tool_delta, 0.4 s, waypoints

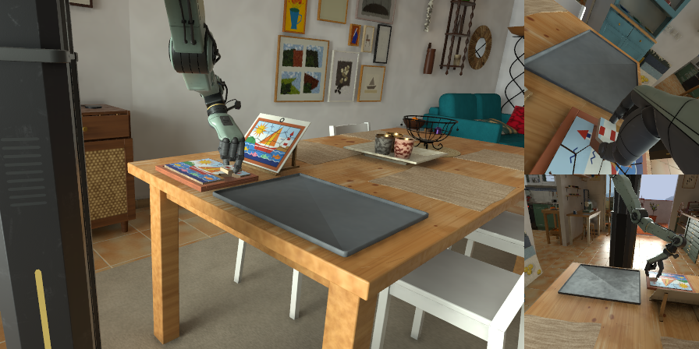R -84 312 1199, -2 100 5, 54 5 -84, 26, tips 19 25 148, 20 88 150, 8 54 76, -13 52 68. Base. Camera 371, 1 27 96, 100 -5 0

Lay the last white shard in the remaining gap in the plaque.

R498494501501499502485t500510499i501490498m500500500r500500500 B500500500
